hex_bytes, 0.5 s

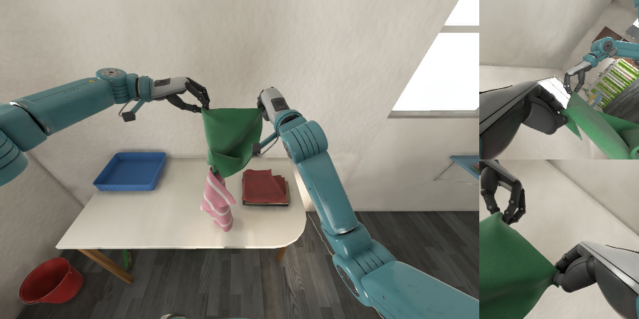R 68 248 493, -12 61 78, -16 -79 59, 0, tips 14 46 122, 21 55 126, 4 54 124. L -109 243 494, 65 74 20, -74 67 -7, 1, tips 16 -42 123, 21 -57 126, 3 -57 125. Base. Head 0 42. Camera 963, 0 67 74, 100 0 0

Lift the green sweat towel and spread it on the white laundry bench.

7E99606E1800800800FFF8008008008008008008008008007CE6D86AB800800800FFF800800800800800800800800800800800800800800
